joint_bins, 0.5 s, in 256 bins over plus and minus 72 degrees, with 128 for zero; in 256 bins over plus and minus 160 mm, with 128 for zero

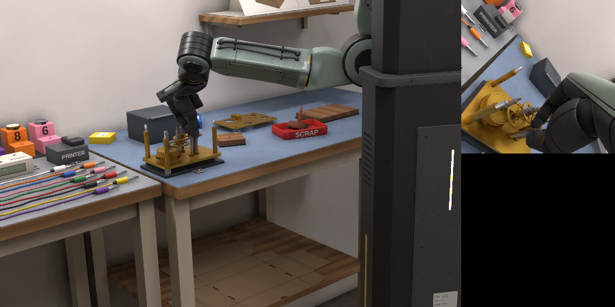R joints -78 3 98 -47 -87 46, 326 399 94, 26 -26 -93, 91 39 14, 0, tips 20 44 149, 22 69 150, 8 54 76, -13 51 67. Torso joints 809. Base. Camera -1268 537 510, 95 -14 -29, -15 -99 -4

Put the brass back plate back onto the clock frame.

128 128 133 128 124 124 12 128 124 128 127 131 128 128 127 133 128 127 132 128 128 128 128
